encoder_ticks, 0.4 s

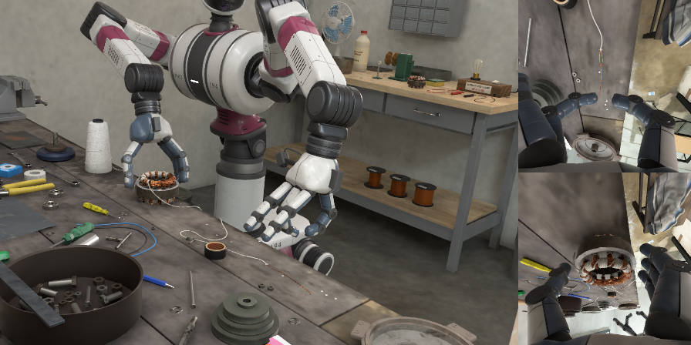R joints 126 -12 69 80 109 46 102, 525 252 897, 11 41 -91, -97 26 0, 107, tips 0 -62 145, 23 59 147, 0 63 147, -23 61 147. L joints 149 31 -51 69 37 -58 -78, 520 698 924, 19 -1 -98, -98 9 -19, 19, tips 0 19 129, 23 -102 129, 0 -17 131, -23 -102 129. Torso joints 124. Camera 1203 1275 1321, -67 -68 -31, -73 68 8
3484,1911,2838,2955,3286,2570,3208,107,0,-62,145,23,59,147,0,63,147,-23,61,147,3743,2395,1466,2832,2465,1385,1160,19,0,19,129,23,-102,129,0,-17,131,-23,-102,129,124

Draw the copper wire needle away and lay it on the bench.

3545,1977,2880,3028,3314,2608,3214,125,0,-72,145,23,71,147,0,70,147,-23,71,147,3789,2383,1436,2861,2448,1371,1151,18,0,19,129,23,-102,130,0,-17,131,-23,-103,129,124
